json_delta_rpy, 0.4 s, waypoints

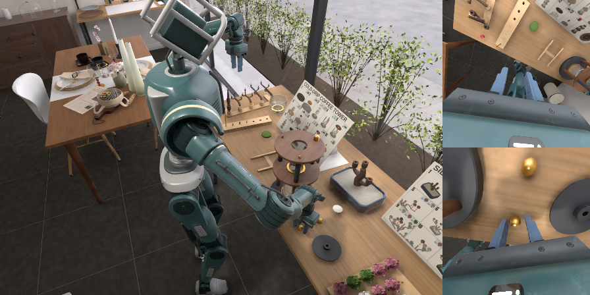R 419 -256 16, 0 1 -100, 62 -79 0, 36. L 267 372 431, 0 1 -100, 48 -88 -1, 36. Base. Camera 97 -899 1053, 4 75 -66, 99 -11 -7

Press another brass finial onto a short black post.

{"right": {"position": {"x": 0.0, "y": 0.0, "z": -4.0}, "rotation": {"roll": 0.0, "pitch": -0.1, "yaw": 0.0}}, "left": {"position": {"x": 0.0, "y": 0.1, "z": 0.0}}, "base": {"forward": 0.0, "left": -0.1, "turn_left": 0.0}}
